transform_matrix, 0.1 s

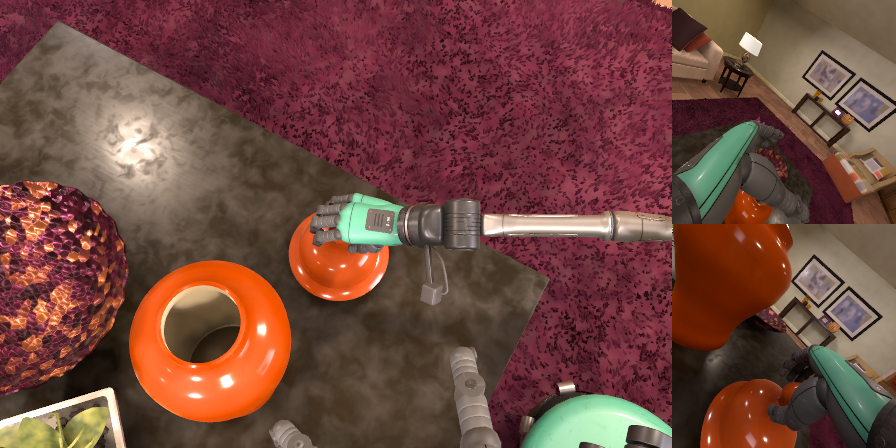R 645 -260 573, 43 2 -90, 88 20 42, 43, tips 15 18 125, 21 75 125, 4 76 126, -13 77 122, -28 78 110. L 498 51 1191, 66 -69 -30, -72 -69 1, 96, tips 15 12 123, 21 -106 124, 4 -106 125, -13 -107 122, -28 -104 102. Camera 497 122 1632, 14 -36 -92, -94 -35 0
right matrix: -0.189 0.884 0.427 0.645 0.979 0.201 0.017 -0.260 -0.071 0.421 -0.904 0.573; gripper: 0.043; thumb: 0.015 0.018 0.125; index: 0.021 0.075 0.125; middle: 0.004 0.076 0.126; ring: -0.013 0.077 0.122; little: -0.028 0.078 0.110
left matrix: 0.217 -0.720 0.659 0.498 -0.211 -0.694 -0.689 0.051 0.953 0.010 -0.303 1.191; gripper: 0.096; thumb: 0.015 0.012 0.123; index: 0.021 -0.106 0.124; middle: 0.004 -0.106 0.125; ring: -0.013 -0.107 0.122; little: -0.028 -0.104 0.102

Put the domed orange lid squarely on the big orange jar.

right matrix: -0.189 0.880 0.436 0.645 0.981 0.192 0.037 -0.264 -0.051 0.434 -0.899 0.574; gripper: 0.050; thumb: 0.015 0.014 0.125; index: 0.021 0.080 0.125; middle: 0.004 0.080 0.126; ring: -0.013 0.081 0.122; little: -0.028 0.083 0.110
left matrix: 0.217 -0.720 0.659 0.498 -0.211 -0.694 -0.688 0.051 0.953 0.010 -0.302 1.191
